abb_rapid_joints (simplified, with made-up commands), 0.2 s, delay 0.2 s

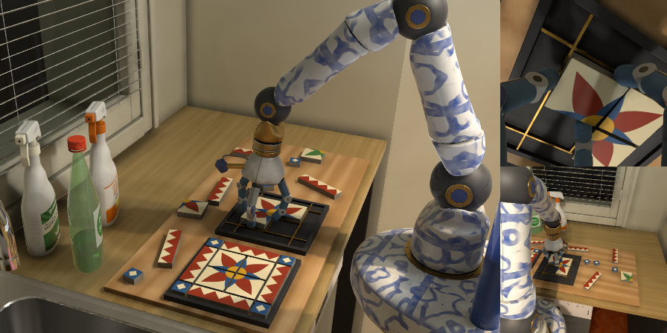R joints -14 16 4 120 3 40 91, 434 131 41, 5 7 -100, 24 -97 -6, 58, tips 0 -33 146, 33 20 146, -34 19 146. Torso joints 526. Base. Camera -154 1077 725, 48 -75 -45, -83 -56 4
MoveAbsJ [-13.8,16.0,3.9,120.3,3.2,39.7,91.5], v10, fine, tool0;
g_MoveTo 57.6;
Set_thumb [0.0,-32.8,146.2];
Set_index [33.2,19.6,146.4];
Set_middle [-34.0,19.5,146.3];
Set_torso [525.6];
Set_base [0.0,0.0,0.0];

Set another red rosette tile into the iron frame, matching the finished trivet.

MoveAbsJ [-17.4,18.3,2.3,117.0,-1.6,44.4,97.5], v80, fine, tool0;
g_MoveTo 42.6;
Set_thumb [0.0,-29.2,145.1];
Set_index [22.5,17.1,143.8];
Set_middle [-23.0,17.5,144.3];
Set_base [0.0,0.1,0.0];
